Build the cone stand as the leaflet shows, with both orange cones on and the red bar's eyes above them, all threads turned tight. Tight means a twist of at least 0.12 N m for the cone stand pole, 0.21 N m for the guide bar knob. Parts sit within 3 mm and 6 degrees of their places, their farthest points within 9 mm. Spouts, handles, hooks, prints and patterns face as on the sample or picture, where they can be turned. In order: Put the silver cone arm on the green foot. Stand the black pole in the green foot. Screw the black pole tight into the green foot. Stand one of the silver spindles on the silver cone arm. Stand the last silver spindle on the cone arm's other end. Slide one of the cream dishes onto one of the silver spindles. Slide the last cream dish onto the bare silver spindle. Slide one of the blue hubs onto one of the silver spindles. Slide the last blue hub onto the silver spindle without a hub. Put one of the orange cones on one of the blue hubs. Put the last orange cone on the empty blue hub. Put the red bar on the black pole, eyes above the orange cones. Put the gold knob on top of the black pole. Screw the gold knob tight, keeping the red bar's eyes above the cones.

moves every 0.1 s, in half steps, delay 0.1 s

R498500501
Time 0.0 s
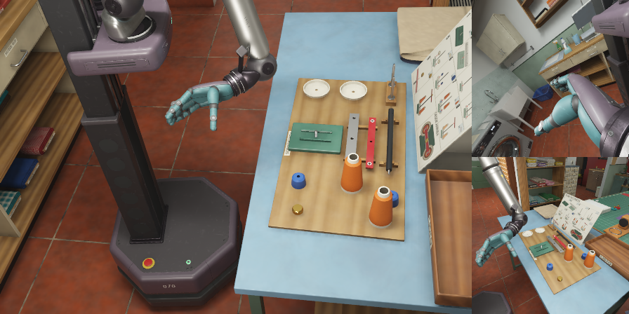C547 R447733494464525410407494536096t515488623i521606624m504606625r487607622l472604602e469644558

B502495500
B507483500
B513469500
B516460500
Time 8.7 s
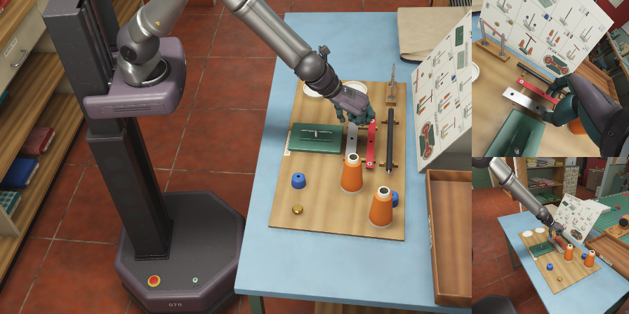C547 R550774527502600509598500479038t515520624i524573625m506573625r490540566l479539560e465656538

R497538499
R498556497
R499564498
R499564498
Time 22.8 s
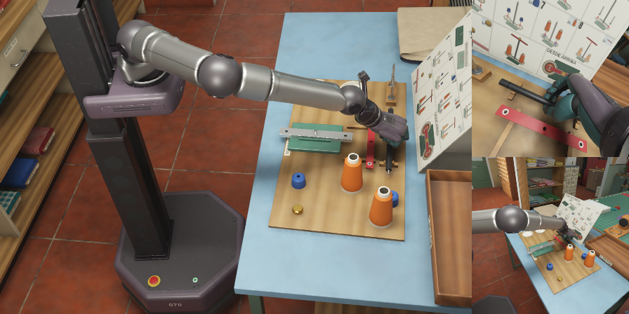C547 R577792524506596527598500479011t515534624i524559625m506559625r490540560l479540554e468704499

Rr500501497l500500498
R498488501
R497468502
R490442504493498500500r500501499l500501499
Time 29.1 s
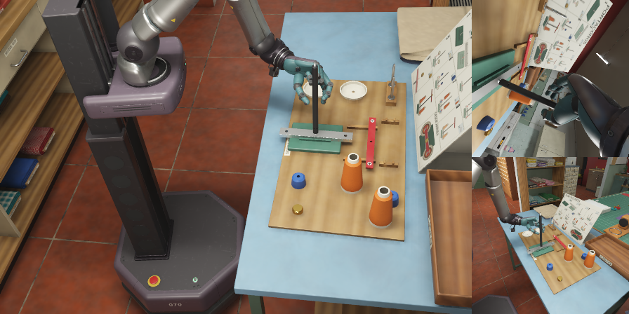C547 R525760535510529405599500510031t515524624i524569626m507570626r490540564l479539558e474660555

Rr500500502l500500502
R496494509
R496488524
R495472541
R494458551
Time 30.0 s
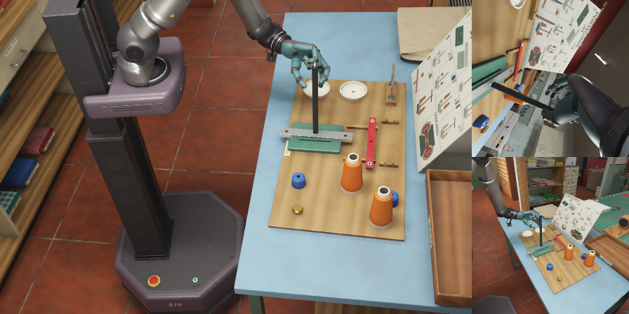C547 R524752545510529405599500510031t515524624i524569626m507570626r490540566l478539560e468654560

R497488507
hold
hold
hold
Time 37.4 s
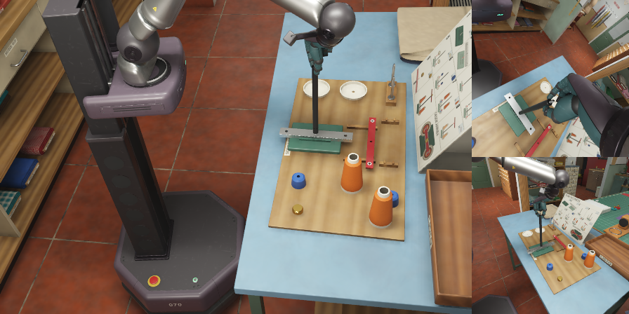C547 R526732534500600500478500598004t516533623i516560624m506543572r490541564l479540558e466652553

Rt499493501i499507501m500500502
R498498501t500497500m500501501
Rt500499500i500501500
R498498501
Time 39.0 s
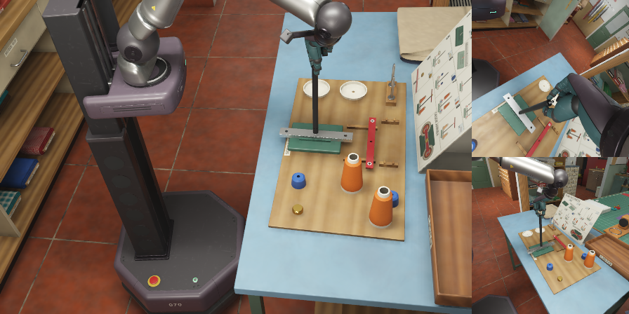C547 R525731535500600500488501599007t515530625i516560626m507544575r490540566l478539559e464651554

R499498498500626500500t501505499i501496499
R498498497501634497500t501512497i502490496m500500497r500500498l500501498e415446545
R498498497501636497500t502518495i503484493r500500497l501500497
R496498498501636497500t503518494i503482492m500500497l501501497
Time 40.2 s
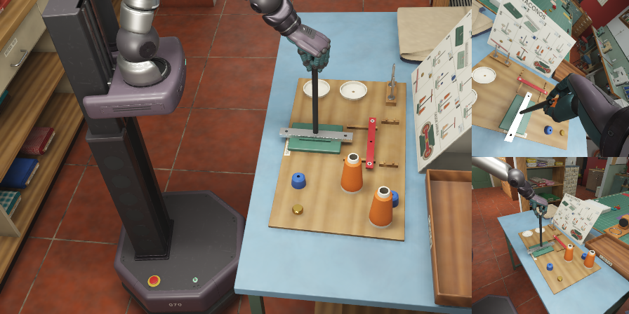C547 R525732534500600501593501463003t515534624i516558626m507544567r491540559l479540553e434637583

R496496500496610500500m500500497r499501498
R496496500497614499500e585680668
R496496500498620501500
R496498500498628501500
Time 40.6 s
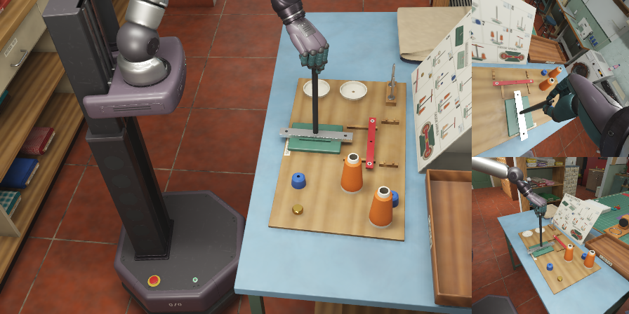C547 R525732534501600501553500415003t516534624i516558626m507544563r490542556l478541551e446659615

R496498500498634501500t501516495m500501500r500502499
R496498500500636500500i504480492e608618477
R496498500500638500500
R496498500500630500500
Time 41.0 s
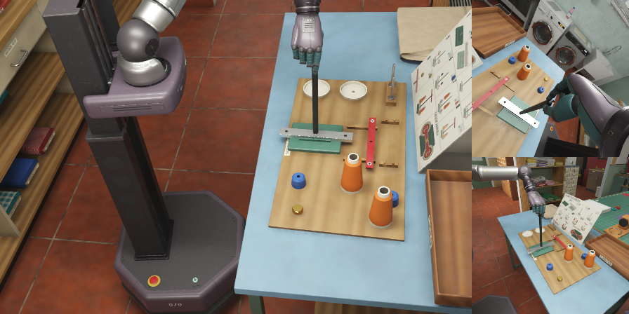C547 R525732534501600500480500402003t515534624i516558626m507545563r490543556l478541551e463685623

R497498499501608502500
R497498499501580502500
R496498500503548501500t506515495
Rt507509497i498487495
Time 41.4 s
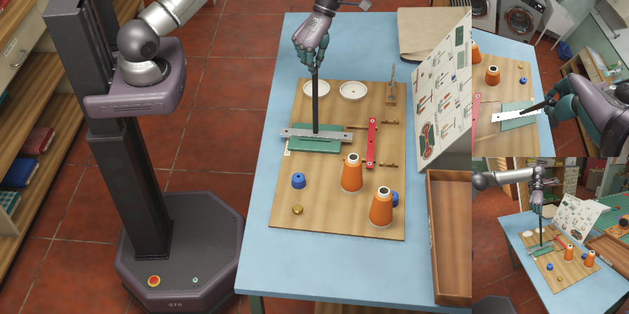C547 R525732534500600499424499434003t512534624i520557626m507545563r490543556l478541551e477693611

Rt507506499i497491497
Rt505508498i498489496
Rt502511497i500488495
hold
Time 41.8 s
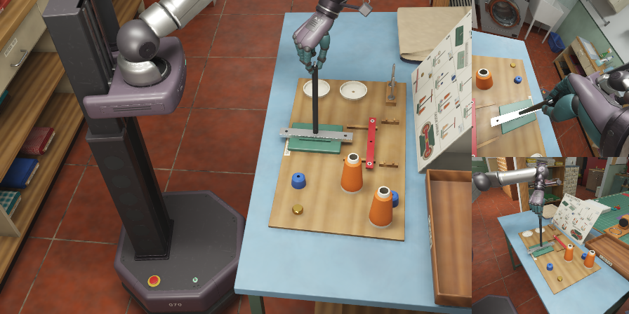C547 R525732534500600499418500443005t518532624i516558626m507545563r490543556l478541551e479693609

R499498498500484500500t500505499i501494499
R499498498500464500500t500499500i501501500e480502529
R499498498500434500500t500497500i500502500
R499500498502404499500t500495500i500504499
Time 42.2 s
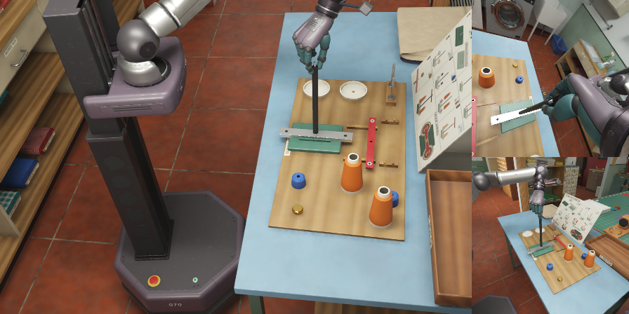C547 R525732534500600500423500437005t518532624i516560626m507545563r490543556l478541551e477692610

R499500498500382500500t499493500i500507499m500500502r500499502l500499502
R498500497500372500500t498497500i499507499m500499506r500498506l500498505e402434563
R498498497497368499500i499504500m500499504r500498504l500499504
R498498497497368499500i499501500m499500506r500497504
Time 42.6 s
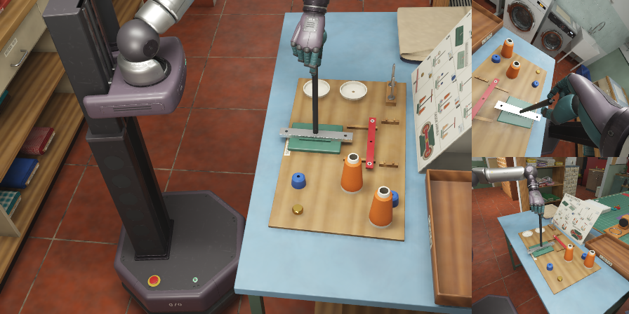C547 R526732534500600501472501404015t517526624i516566625m507545565r490542558l478540553e465686621

R498500497497370499500i500499500m499500503r500498504l501499503
R495500496497374499500t499500500e404336421
R495502496499378498500m500500502l501499503
R496502498499380498500m500500502r500500502
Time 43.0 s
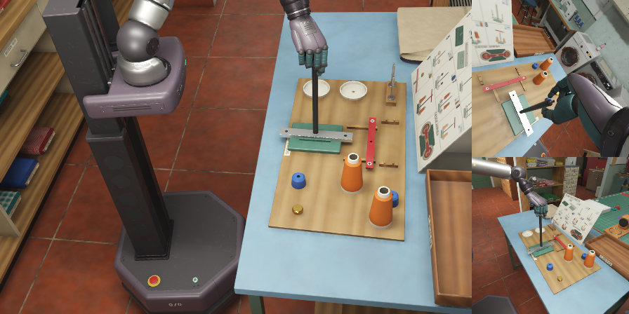C547 R526732534499600501545502411014t516527624i515568625m506544570r490539563l479539557e449663618

R496500498498384497500m500500502
R497496499500392496500m500500502r500501501l500500501e433400301
R498490501499398494500m500500502r500501501
R500490500500400496500m500500502
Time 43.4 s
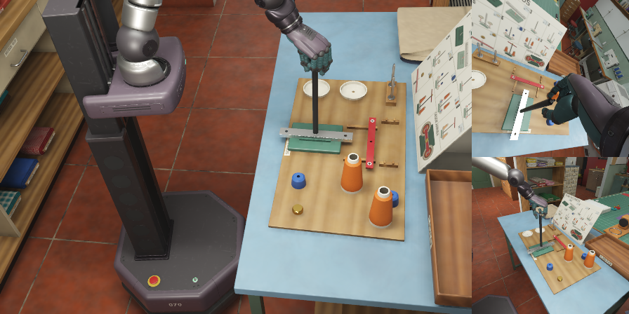C547 R525733534498600501591502458014t515527624i515568625m506544572r490539565l479539559e436639586

R500490500500394496500
R500492500500386496500e545508432
R500494500502376496500e570522445
R500496500502370496500
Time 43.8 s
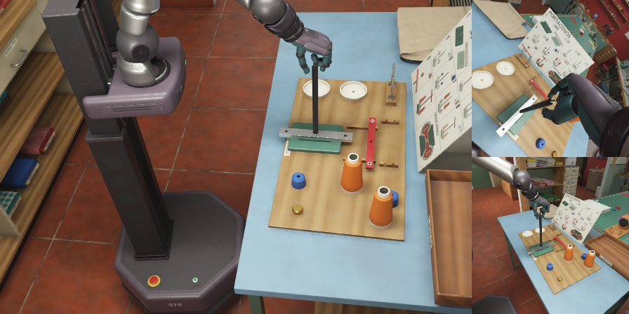C547 R525732534498600499598502517014t515527624i515567625m506544574r490540566l479539559e437636569

R497498499503368498500
R497500499503368498500
R494500499503368501500e593556452
R494500499503368501500
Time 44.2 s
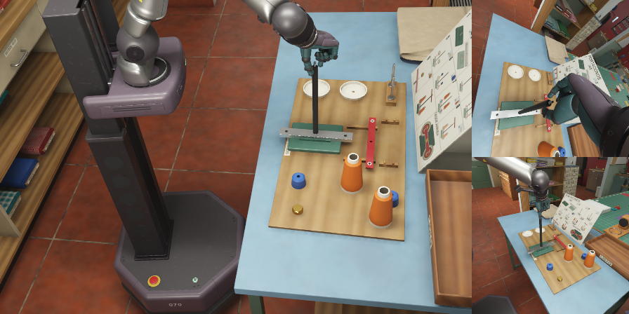C547 R526732534501600499560500580014t515527624i515567625m506544574r490540566l479539559e450641560

R494500499501368502500
R494502499501376502500
R494500499501396502500
R497500499501422502500e542536495
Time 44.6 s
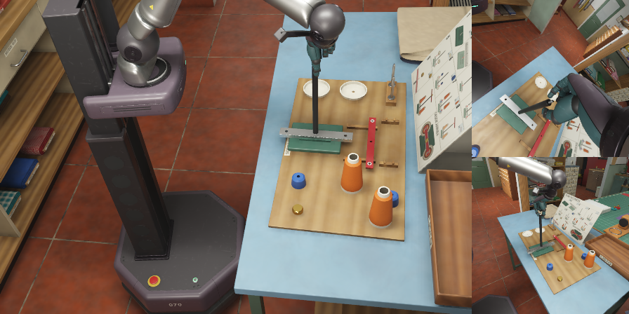C547 R526732534501600500489500599014t515527624i515567625m506544574r490540566l479539559e463651553

R497498499501454502500
hold
hold
hold
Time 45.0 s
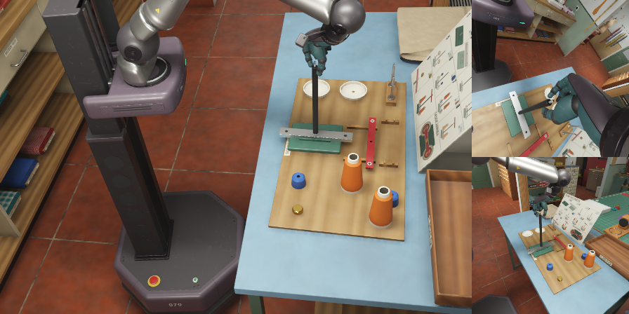C547 R526732534500600501455500590014t515527624i515567625m506544574r490540566l479539559e468655553

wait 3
R497500499
R497502499
hold
R497500499
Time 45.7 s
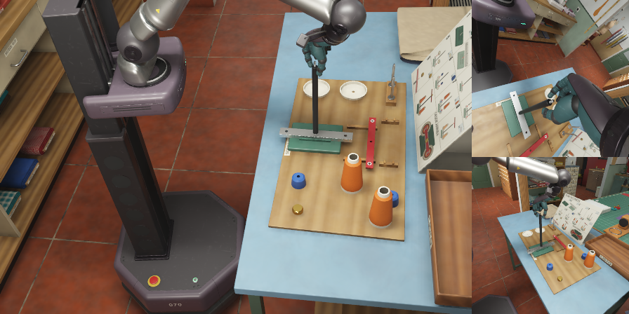C547 R525732534500600501455499589014t515527624i515567625m506544574r490540566l479539559e469655553

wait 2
Rt500505500i500496500
hold
R496496500497500499500t500505500i500496500
R496496500497504499500t500505500i500496500
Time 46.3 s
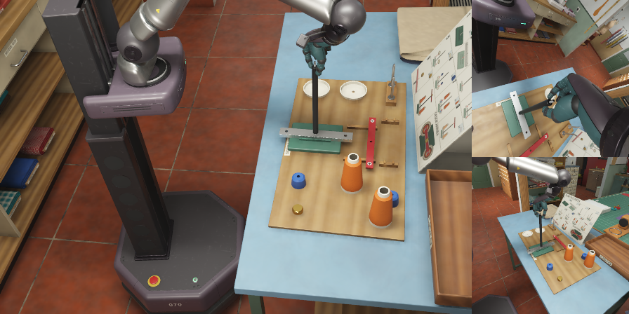C547 R525732534500600501455500589009t515531624i515564625m506544574r490540566l479539559e469655553

R497496502498520501500t500504500i500496500
R498498501500542500500t500500499i500496500
R497498499500576500500t500499499i500496500
R497498499499604498500e451458516
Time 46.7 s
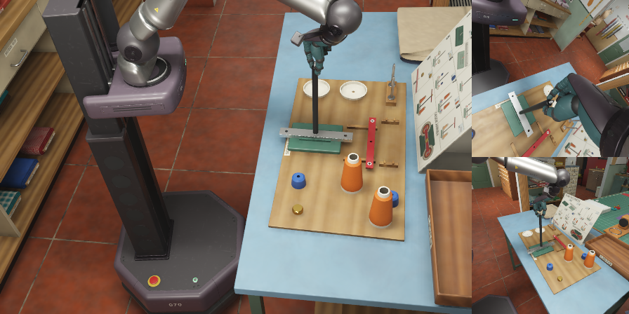C547 R525732534500600499469500595006t515532625i516560625m506544574r490540566l479539559e467654553

R497498499501622497500t501509498i501495498m500500499r500500499
R499498498501628497500t501516496i502488495m500500497r500500497l501501498
R499498498502630499500t502521494i503483493
R499498498502630499500m500500497r500500497l501500497e415450548
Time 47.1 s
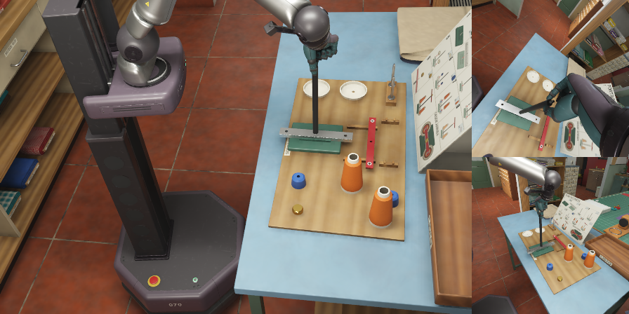C547 R526732534500600499536501593003t514533624i516559625m506544572r490540564l479539558e458646556

R497498499501632497500m500500497r500500497l500500497
R497498499499630498500t503518494m500500497
R497498499499626498500m500500497r500500497l500500498
R496498498499620498500m500500497r500500497l501501498
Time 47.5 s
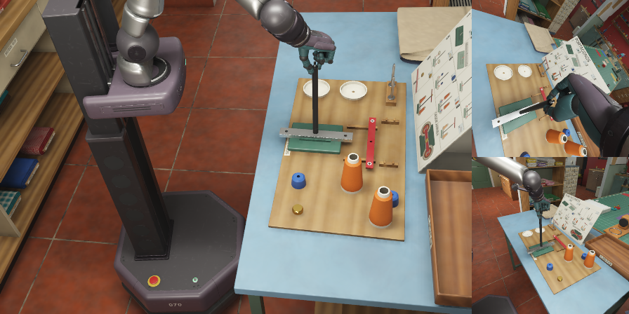C547 R525732534499600500590501543003t514534624i516559625m506544569r490540561l479540555e443638564

R496500498499612498500e451488561
R496500498499604498500i503484494m500500497r500501497l500501498
R499500498499598498500
R499500498497600499500e531554660
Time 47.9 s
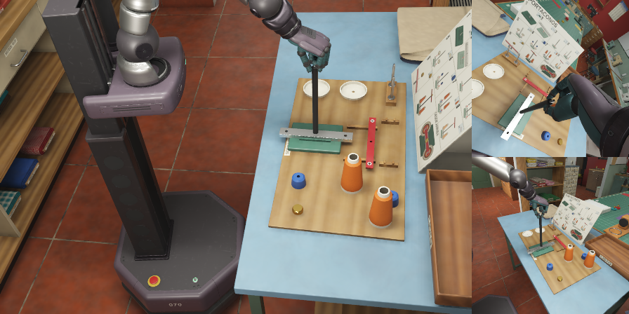C547 R525732534499600501598501479002t514535624i516560625m506544566r490541558l479541553e433635574

R499500498497606499500m500501498r499501499l500501499
R497498499496610500500
R497496499496612500500
R497496499496616500500t503517494m500500499r500502499
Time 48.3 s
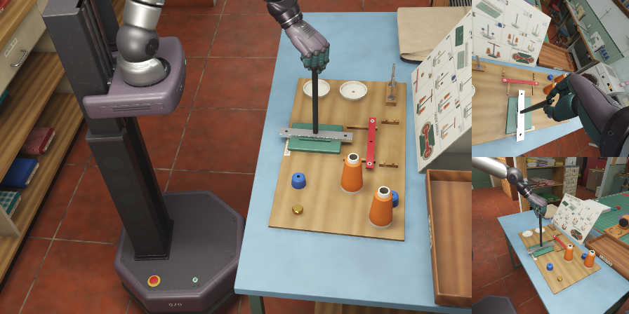C547 R525732534500600501568501427003t515535624i517560625m506545563r490541557l478542552e440647602

R497498499497622502500
R497498499498628501500e602666559
R496498498498630501500
R496498498498632501500
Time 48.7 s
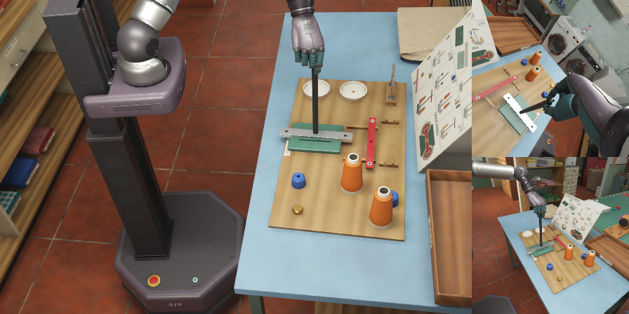C547 R525732534500600500504500400003t515535624i517560625m506545563r490543556l478542551e455675623

R496498498500632500500
R496498498500624500500e595556425
R494498499501602502500
R494498499501574502500
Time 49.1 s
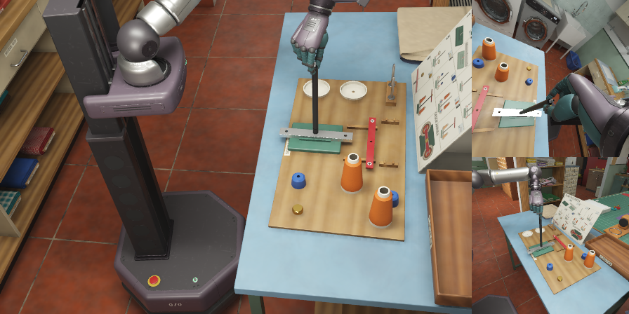C547 R525732534501600499436500423003t515535624i517559625m506545563r490543556l478542551e472690616

R494498499501544502500
hold
hold
R496498498
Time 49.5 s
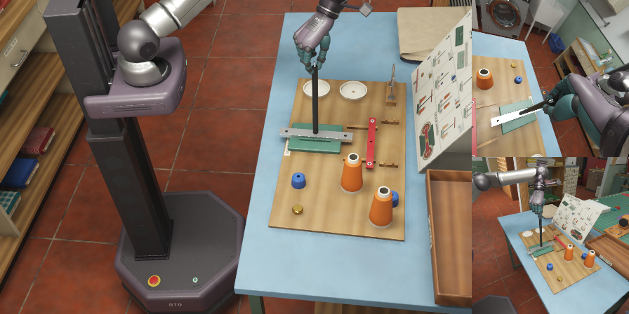C547 R525732534500600499418499443003t515534624i517559625m506545563r490543556l478542551e478693609

hold
R496498498500500500500
hold
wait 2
R496498498502496499500t503517494
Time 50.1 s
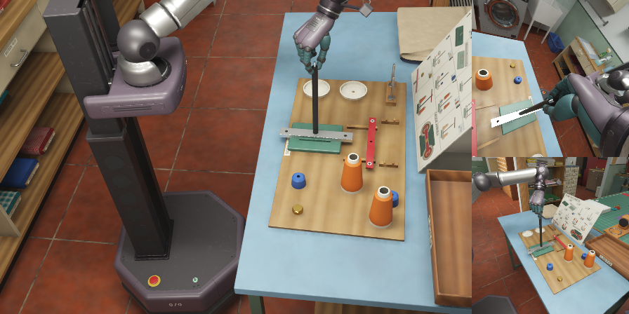C547 R525732534500600498418499443003t515534624i517559625m506545563r490543556l478542551e479693609

R496498498503478498500t501508498i500492498
R496498498504454500500t500499500i500501500
R496498498504420500500t500498500i500502500e448476556
R496498498502394499500t499496500i500504500
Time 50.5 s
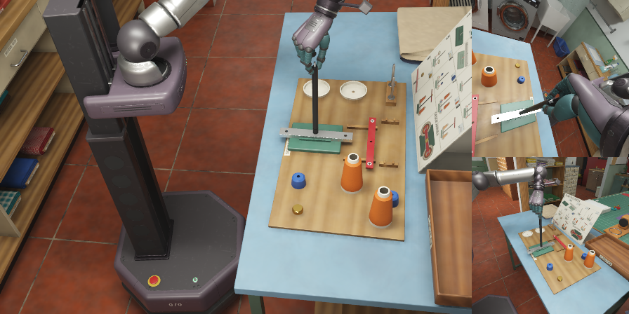C547 R525732534500600500427500432005t516532625i516560625m506545563r490543556l478542551e477692611

R498498497502376499500t499495500i500506500m500499503r500498502l500499502
R498498497499368498500t499495500i499506500m500500504r500499504l501497503
R498498497499366498500t500497500i499503500m500499508r500498507l501498505e395398525
R498500497499366498500t500499500m500499508l500499503
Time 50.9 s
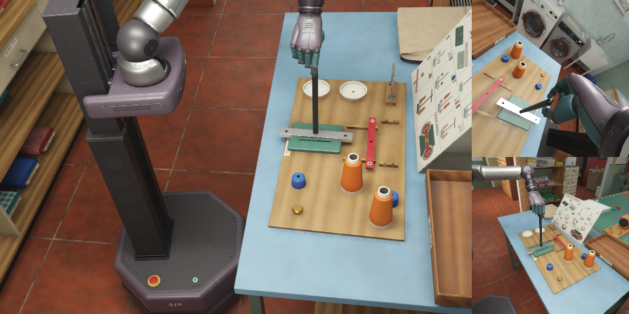C547 R525732534501600502496502400014t515527625i516567625m506544567r490541560l479539555e459679622

R498500497496370498500r500500504l500500502
R499500498496374498500r500500502l500500502
R497502499498378497500m500500502r500500502l501499502
R497502499498382497500l500500502
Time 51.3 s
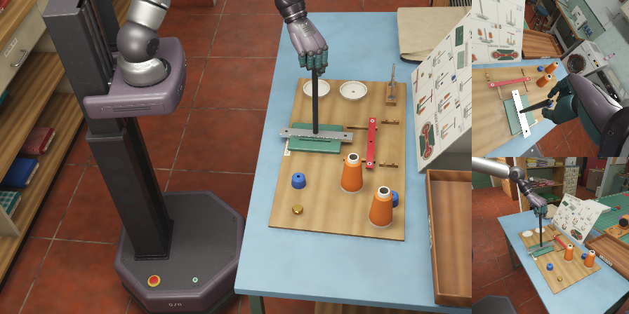C547 R525732534499600502557502418014t515527625i515567625m507543573r490541564l478539557e447660615

R498500501498388497500r500500502l500500502
R499494503497398495500r500499501e441418318
R499488503499404494500
R499488503499404494500
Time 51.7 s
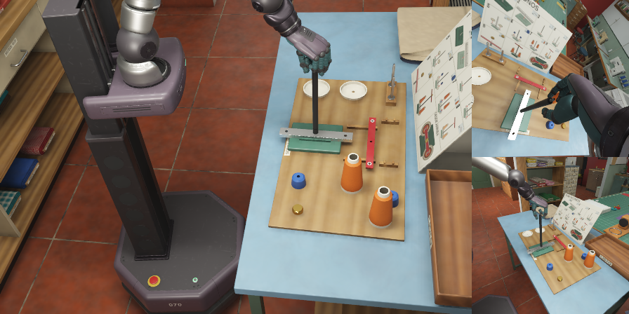C547 R525733534498600502594502467014t515527625i515567625m507543574r490540566l478539559e435638583

R500488500500398496500e516494419
R501492502501390494500e544510442
R501494502501380494500
R501496502501374494500
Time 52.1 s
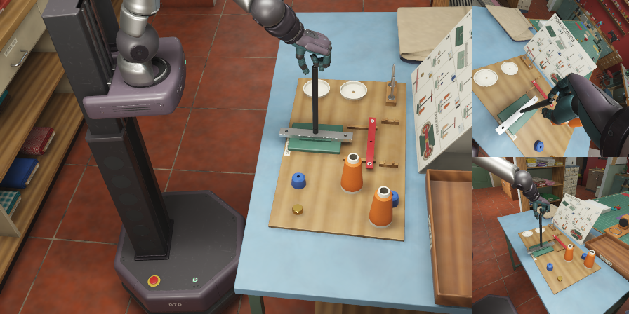C547 R525732534499600500597501525014t515527625i515567625m507543574r490540566l478539559e436635568

R499496498502370496500
R497498499503368498500
R497500499502366499500e594554451
R496500500502366499500
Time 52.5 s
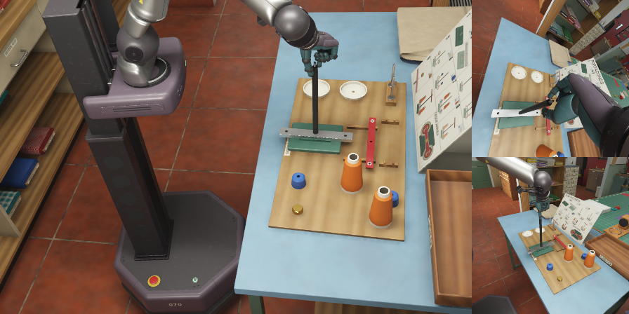C547 R526732534501600500554500584014t515527625i515567625m507543574r490540566l478539559e450641559

R496500500500368500500
R494500499500374500500
R494500499500394500500e557550486
R497498499501420502500
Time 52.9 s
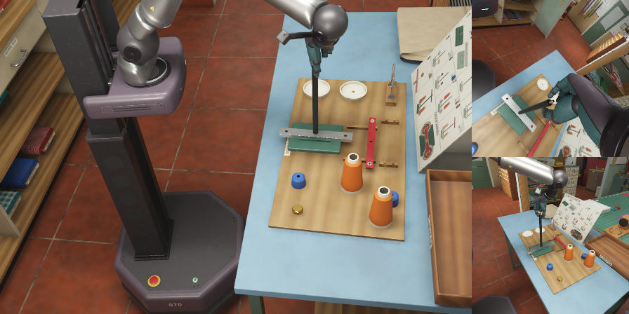C547 R525732534501600500482500598014t515527625i515567625m507543574r490540566l478539559e463650552

R497498499501452502500
hold
hold
hold
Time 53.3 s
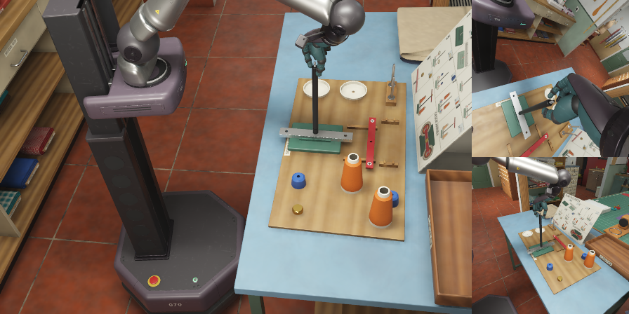C547 R525732534500600501455499589014t515527625i515567625m507543574r490540566l478539559e468655552

hold
R498500501t500506500i500495500
R499500503497500499500
Ri500495500
R499500503497502499500t500505500i501495500
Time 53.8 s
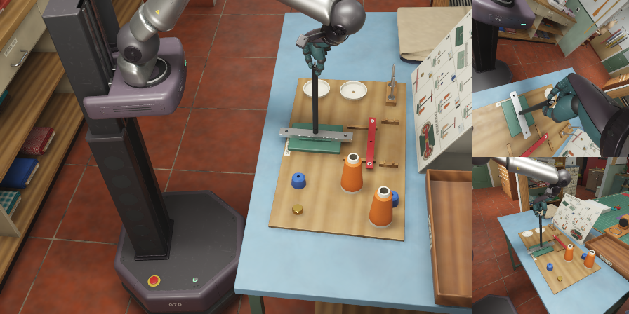C547 R525732534500600501455500589007t515531625i515563626m507543574r490540566l478539559e468655552

R498500501500520500500t500500499i501495500
R498500501500542500500i501494500
R497500499500576500500t500508498i500494498
R497498499500604500500t501516495i501488495m500500497r500500497l501501498e451456516
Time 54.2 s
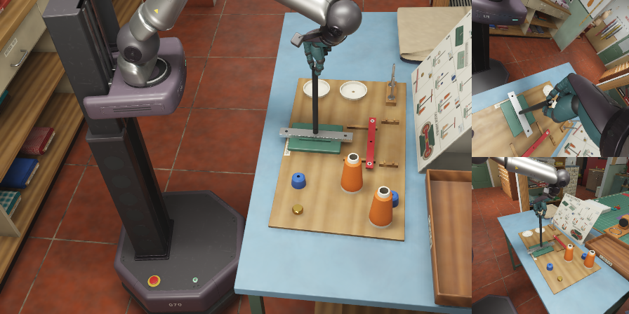C547 R525732535500600500468500595006t515531624i516559626m507543574r490540566l478539559e467654552

R499498498500622500500t503522493i503484493
R497498499502628499500m500500497r500500497l501501497
R497498499501630497500t504519494i503483493m500500497r500500497
R497498499501632497500m500500497r500500497l500500498e411448550
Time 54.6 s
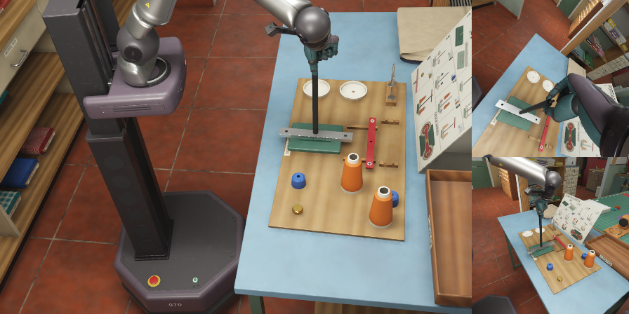C547 R526732534500600500536500593002t514534624i517558625m507543571r490540563l479540557e457646555

R497498499499632498500m500500497r500500497l500500498
R497498499500630500500
R497498499500626500500t505519494m500500497r500501497l500501498
R497498499499620498500
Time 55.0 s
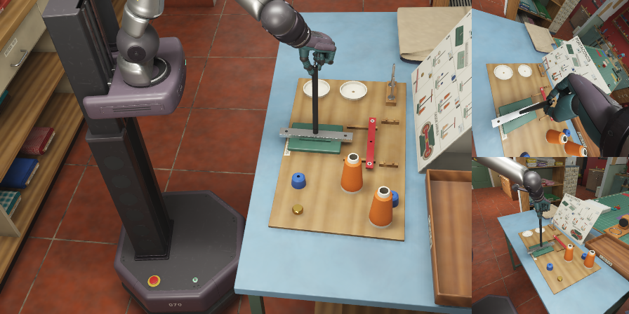C547 R526732534499600500590501543003t513534624i516558625m507544568r490540560l479540555e443638564

R497498499499612498500e447488559
R497498499499604498500t506518494m500500497r500501498l500501498
R497500499499598498500e500518610
R498500501497598499500
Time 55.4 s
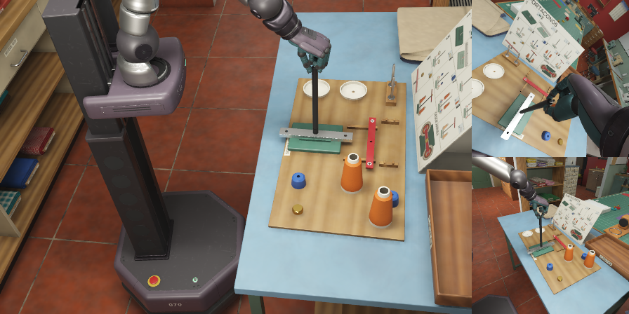C547 R525732534499600501598501479002t514535624i516559625m507544564r490541557l478541552e433635573

R498498501497602499500m500501499r499501499l500500499
R498496501496606500500
R498496501496610500500
R498496501496614500500
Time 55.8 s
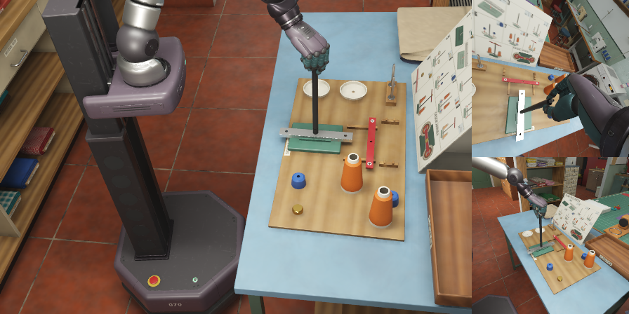C547 R525733534500600502569501428003t516534624i516559625m507545563r490542556l478542551e440645600

R498496501497622499500e594680618
R498498501497626499500
R498498501498630501500
R498498501499632503500
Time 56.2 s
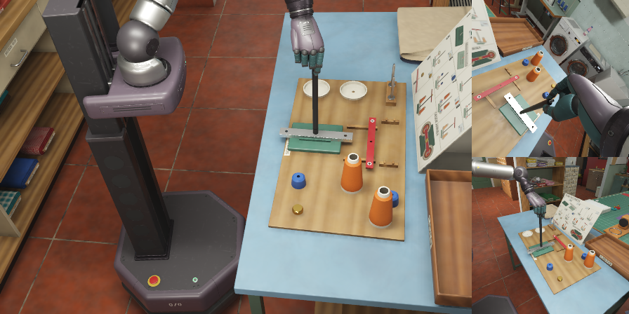C547 R525732534501600501497501400003t515534624i516559625m507545563r490542556l478542551e458679623

R497498499499632503500e608588447
R497498499499626503500
R497498499499606503500
R497498499501578502500
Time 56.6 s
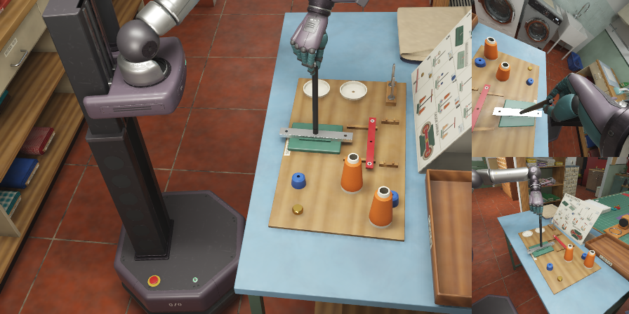C547 R525732534501600499437500422003t515534624i516559625m507545563r490542556l478542551e471689617

R497498499501546502500
hold
hold
hold
